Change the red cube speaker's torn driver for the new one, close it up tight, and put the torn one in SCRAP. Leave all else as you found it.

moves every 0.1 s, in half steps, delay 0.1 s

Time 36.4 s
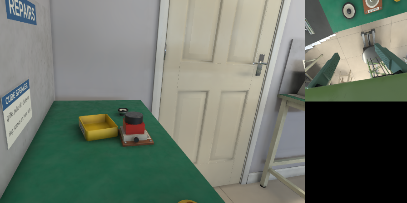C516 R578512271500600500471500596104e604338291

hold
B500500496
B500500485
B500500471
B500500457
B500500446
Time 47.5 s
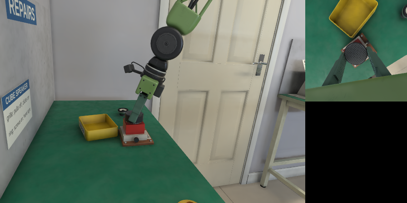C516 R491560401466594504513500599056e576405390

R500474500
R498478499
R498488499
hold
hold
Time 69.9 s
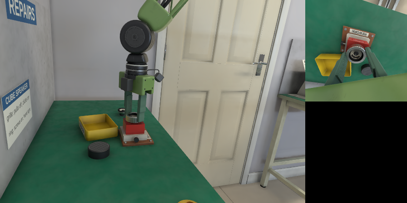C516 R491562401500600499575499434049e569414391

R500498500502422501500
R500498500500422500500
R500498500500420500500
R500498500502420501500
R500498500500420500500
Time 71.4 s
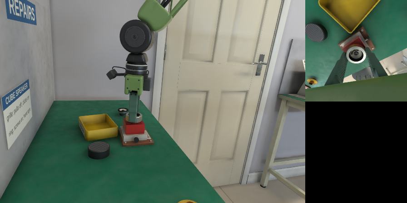C516 R491562401500600500498500600049e569413390

R500498500500420500500
R502498501500420500500
R500498500500420500500
R500498500500420500500
R500498500500420500500
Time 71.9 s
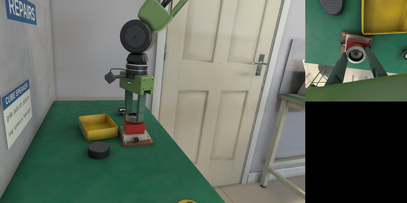C516 R491562401500600500429500570049e569413390

R502498501500420500500
R502498501500420500500
R500498500500422500500
R500498500500422500500
R499498502500420500500
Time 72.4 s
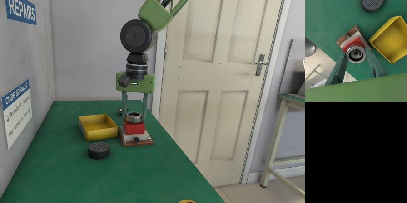C516 R491562400500600500400500502049e569413390

R500498503500420500500
R499498502500420500500
R500498500500420500500
R499498502500420500500
R499498502500420500500
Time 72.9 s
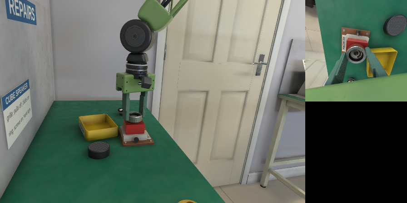C516 R491562400500600500427500431049e569413391

R499498502502436501500
R499498502502468501500
hold
hold
R499498502500502500510
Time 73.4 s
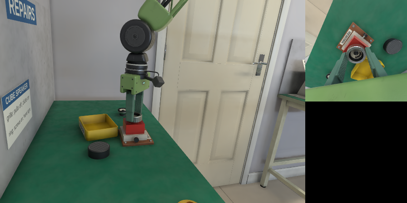C516 R491562401500600500464500407049e569413391

R499498502500510500500
R500498500500538500500
R501500498500566500500
R502502501500578500500
R500502500501578498500
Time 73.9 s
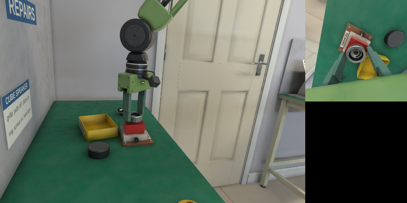C516 R491561401500600499440499420059e569413391

R500500500501578498500
R500500500500580500500
R500500500500580500500
R500500500500578500500
R500500500500578500500
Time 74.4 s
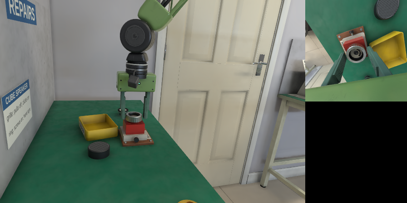C516 R491561401500600500401500484059e569413391

R500500500500580500500
R500500500500580500500
R500500500500578500500
R500500500500578500500
R500500500500580500500
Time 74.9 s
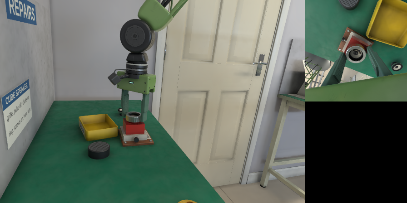C516 R491561401500600500417500556059e569413391

R500500500500580500500
R500500500500578500500
R500500500500578500500
R500500500500578500500
R500500500500580500500
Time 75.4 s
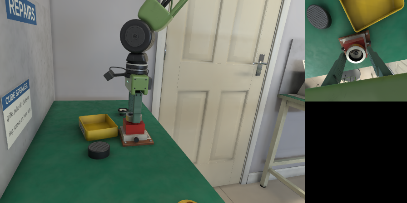C516 R491561401500600500479500598059e569413390

R500500500500580500500
R500500500500578500500
R500500500500578500500
R500500500500580500500
R500500500500580500500
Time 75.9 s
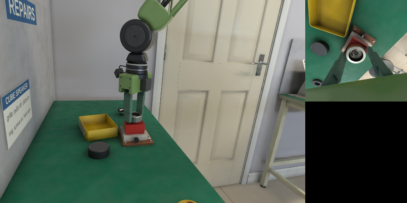C516 R491561401500600500553500585059e569413390

R500500500500578500500
R500500500500578500500
R500500500500580500500
R500500500500580500500
R500500500500578500500
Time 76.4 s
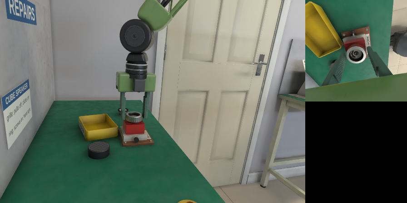C516 R491561401500600500597500525059e569413390

R500500500500578500500
R500500500500578500500
R500500500500580500500
R500500500500580500500
R500502500500578500500
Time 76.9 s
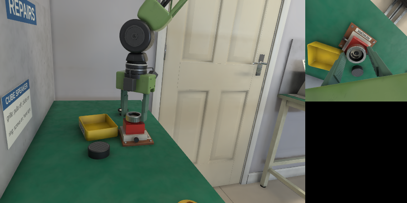C516 R491561401500600500587500451059e569413390

R500502500500578500500
R500500500500580500500
R500498500500580500500
R500500500500568500481
R500500500500540500500
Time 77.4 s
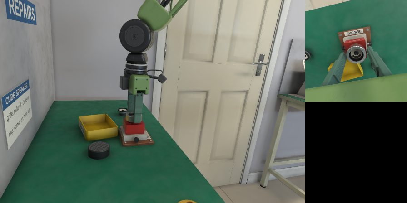C516 R491562401500600500529500404059e569413391

R500500500500504500500
R500498500502462501500
R500498500502434501500
R500498500500424500500
R500498500500422500500
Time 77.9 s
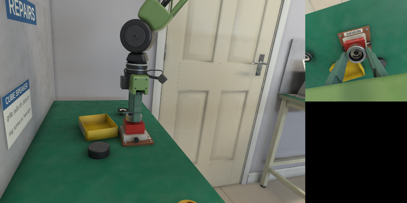C516 R491561401500600500538500407050e569413390

R500496500500420500500
R500496500500420500500
R500494500500422500500
R500494500500422500500
R500494500500422500500
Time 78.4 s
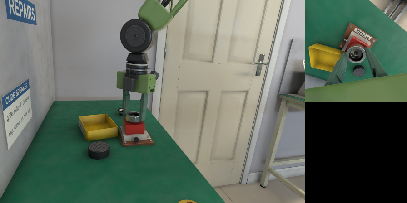C516 R491561401500600500591500459049e569413390

R500494500500422500500
R500494500500422500500
R500494500500422500500
R500494500500422500500
R500494500500422500500
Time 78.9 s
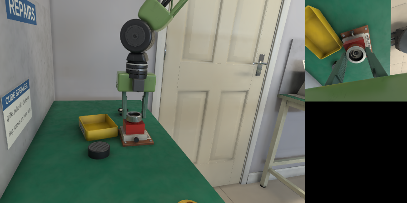C516 R491561401500600500595500532049e569413390

R500494500500422500500
R500494500500420500500
R500494500500420500500
R500494500500422500500
R500494500500422500500
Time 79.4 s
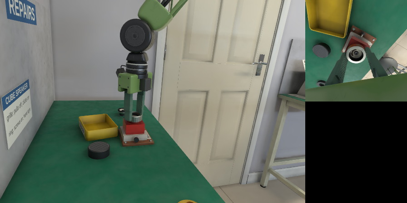C516 R491561401500600500546500589049e569413391

R500494500500422500500
R500494500500422500500
R500494500500422500500
R500494500500422500500
R500494500500422500500
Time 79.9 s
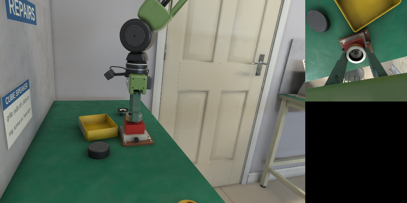C516 R491561401500600500473500596049e569413390

R500494500500422500500
R500494500500430500500
R502498501500462500500
R502502501500490500500
hold
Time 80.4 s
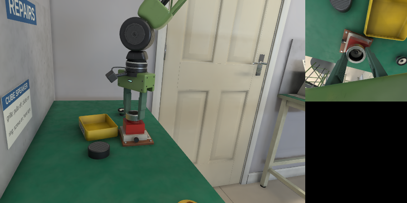C516 R491560401500600500422500563049e570413390

hold
R500488500
R501474496500502500500
R506468476500510500500
R510474455500520500500
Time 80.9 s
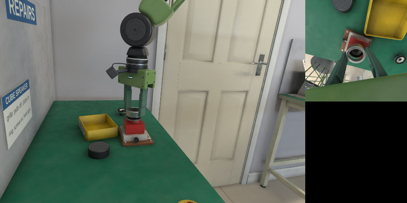C516 R492557400500600500423500564049e571411390

R514490430500530500500
R519508413500536500500
R519532413500536500500
R517550422500536500500
R514568440500536500500
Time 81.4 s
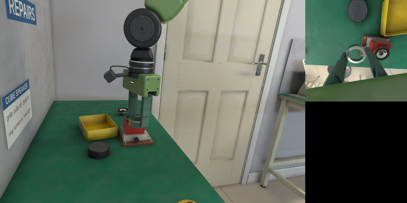C516 R496559379500600500446500584049e573408378

R510576457500534500500
R504570478498526499500
R502554491498518499500
R501532498
R500514500
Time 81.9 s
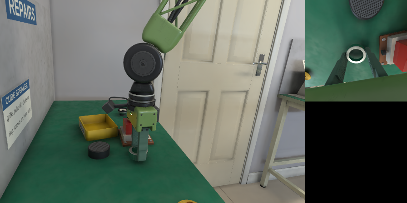C516 R498577371501600500468500595049e564418372

R500504500
hold
hold
R500502500500500500515
hold
hold
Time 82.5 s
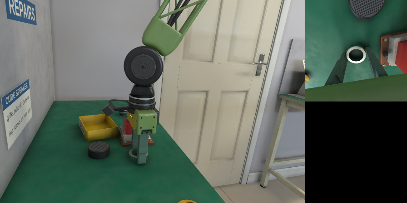C516 R498578371500600500468500595053e563419372

hold
hold
hold
R500492500500502503500
R499482502499504504500
R498460503499508507500
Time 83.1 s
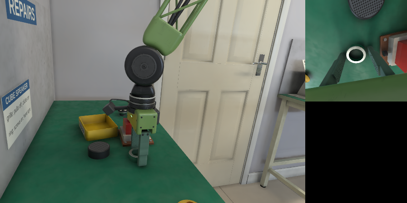C516 R498576371499600500469500595064e564419372

R495436506500514510500
R497414513499518514497
R499408527498520516500
R500410543498522516496
R499420560498522516500
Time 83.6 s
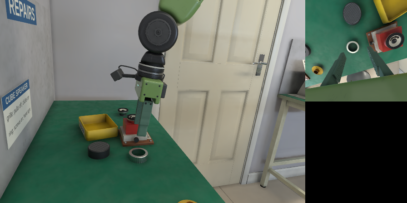C516 R497556376487599500485498599060e576405374

R497448576498522516500
R491484589498522519500
R484522583499522517497
R478554564498520516500
R475566539499516514500
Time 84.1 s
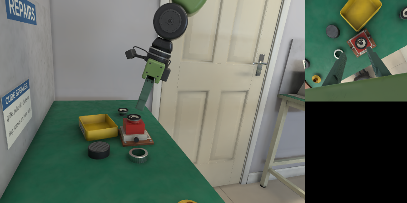C516 R495550397471596503506499600057e584398386

R480558520501510508500
R486536505500506503500
R492520501
R497508500
hold
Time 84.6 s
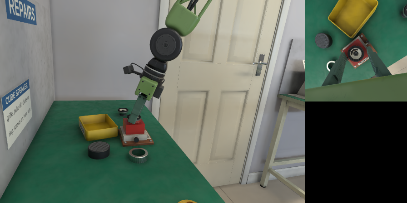C516 R491562401467594504513500599057e576406390

hold
R500500500500500500480
hold
hold
hold
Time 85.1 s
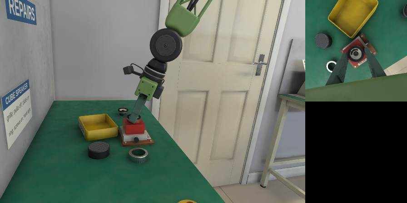C516 R490562401467594504513500599042e575406390

hold
hold
R500500500500500500494
hold
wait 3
R500488500
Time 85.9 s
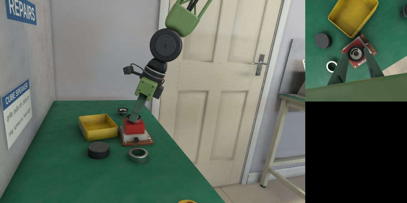C516 R490562401467594504513500599042e575406390

R500474500
R494462501
R482458504
R454464510
R425480518
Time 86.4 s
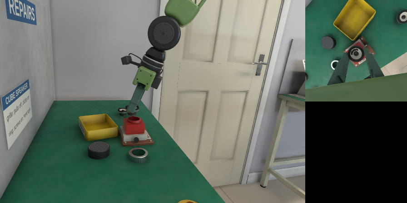C516 R487553401467594504513500599042e579403389

R406500521
R403512521500502503500
R413530518
R428542515
R455540509
